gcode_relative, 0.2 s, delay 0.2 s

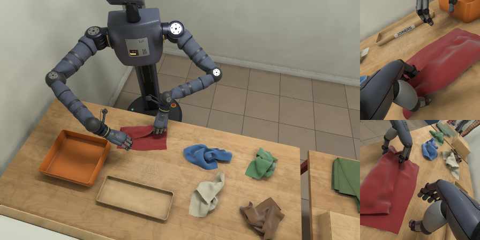R 591 -130 83, -1 0 -100, 27 96 0, 58, tips 15 11 124, 21 83 126, 4 84 125, -13 84 121, -28 85 109. L 486 55 21, -6 -21 -98, -96 28 0, 37, tips 19 -19 125, 21 -72 126, 4 -69 126, -13 -65 121, -28 -64 109. Base. Camera 1194 135 1219, -53 5 -85, 11 99 -1

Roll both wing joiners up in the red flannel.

T1 G91 G1 X0.0 Y0.0 Z0.0 A0.0 B0.0 C0.0 S58.0
T2 G91 G1 X2.6 Y0.5 Z-0.1 A0.0 B0.0 C0.0 S23.0
T2 M100 (thumb) -1.4 17.2 3.9
T2 M100 (index) 0.1 -14.2 2.0
T2 M100 (middle) -0.2 -11.3 1.0
T2 M100 (ring) -0.2 -10.1 0.8
T2 M100 (little) 0.0 -9.7 0.5
